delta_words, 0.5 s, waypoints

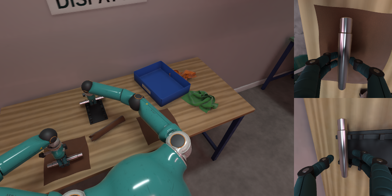R -370 902 855, -18 88 44, 35 48 -81, 45, tips 0 -32 145, 12 31 147, -12 31 146. L -431 934 429, 0 100 0, -40 0 92, 23, tips 0 22 145, 12 -18 146, -12 -18 146. Base. Camera 977, 1 72 69, 100 -1 0

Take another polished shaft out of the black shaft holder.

R left 1 down 6 away 3 tipaway 0 open 1t500500500i500501500m500501500 L down 2 away 1 close 15t500473487i500524489m500521490
